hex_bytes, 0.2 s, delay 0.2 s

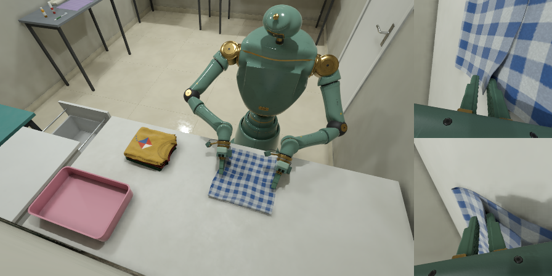R 41 938 534, -10 55 -83, 18 83 53, 14. L 286 940 455, -39 56 -74, 18 83 53, 14. Base. Camera 964, -3 78 63, 100 3 0

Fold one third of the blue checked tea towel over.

7EE8467857D97F481ED8C8188447887CD7FD7FDDDB800800800
